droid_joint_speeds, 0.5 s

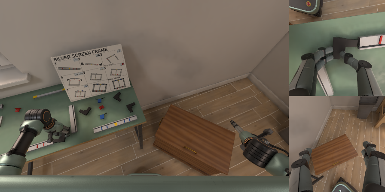R joints -47 60 126 -7 -64 -162, 336 -485 153, 50 -46 -73, -77 -63 -13, 126, tips 0 -75 146, 12 74 147, -12 74 147. L joints -5 35 82 34 -78 -85, 381 472 17, 0 3 -100, -17 99 3, 15, tips 0 16 145, 12 -17 146, -12 -16 146. Torso joints 871. Base. Head 0 56. Camera 122 -1 801, 56 0 -83, 0 -100 0

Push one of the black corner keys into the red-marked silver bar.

[0.00, 0.00, 0.00, 0.00, 0.00, 0.00, 0.00, 0.000, 0.000, 0.000, 0.000, 0.000, 0.000, 0.000, 0.000, 0.000, -0.06, 0.07, 0.02, 0.14, 0.13, 0.33, 1.00, 0.000, 0.000, 0.000, 0.000, 0.000, 0.000, 0.000, 0.000, 0.000, 0.000, 0.000, 0.000, 0.000, 0.00, 0.00]
